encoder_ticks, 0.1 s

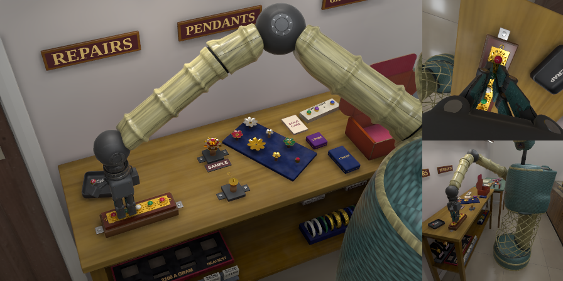R joints 118 -9 53 80 130 60 3, 711 274 60, -1 0 -100, 91 -42 0, 11. Torso joints 600. Base. Camera -14 701 1095, 49 -52 -70, -73 -68 -1
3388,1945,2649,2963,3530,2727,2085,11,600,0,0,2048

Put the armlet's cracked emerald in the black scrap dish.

3391,1946,2652,2963,3531,2730,2085,0,600,0,0,2048
